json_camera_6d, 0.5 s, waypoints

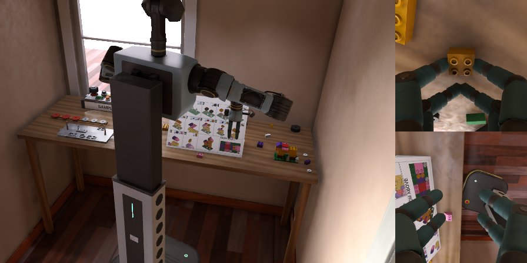R 176 7 1795, -5 86 50, -16 49 -86, 46, tips 19 -31 131, 19 31 131, -19 31 131, -19 -30 131. L -276 -65 2228, -9 78 62, -96 11 -26, 24, tips 18 20 129, 19 -21 130, -19 -5 126, -19 5 126. Base. Camera 1904, 5 -86 -50
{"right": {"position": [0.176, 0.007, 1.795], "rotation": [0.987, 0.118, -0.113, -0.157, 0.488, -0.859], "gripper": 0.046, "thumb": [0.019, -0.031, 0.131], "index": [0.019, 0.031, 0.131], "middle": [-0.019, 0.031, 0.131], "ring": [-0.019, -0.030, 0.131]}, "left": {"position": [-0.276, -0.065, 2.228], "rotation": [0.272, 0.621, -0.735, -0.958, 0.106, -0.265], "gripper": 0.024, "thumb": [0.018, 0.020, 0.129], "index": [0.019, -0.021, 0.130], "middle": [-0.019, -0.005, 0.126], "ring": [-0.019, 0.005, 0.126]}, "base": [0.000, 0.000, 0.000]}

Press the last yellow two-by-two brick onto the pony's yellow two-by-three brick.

{"right": {"position": [0.176, 0.007, 1.795], "rotation": [0.987, 0.118, -0.113, -0.157, 0.488, -0.858], "gripper": 0.046, "thumb": [0.019, -0.032, 0.131], "index": [0.019, 0.032, 0.131], "middle": [-0.019, 0.030, 0.131], "ring": [-0.019, -0.030, 0.131]}, "left": {"position": [-0.276, -0.077, 2.220], "rotation": [0.272, 0.621, -0.735, -0.958, 0.106, -0.265], "gripper": 0.010, "thumb": [0.018, -0.006, 0.119], "index": [0.019, 0.019, 0.107], "middle": [-0.019, 0.018, 0.111], "ring": [-0.019, -0.018, 0.111]}, "base": [0.000, 0.000, 0.000]}
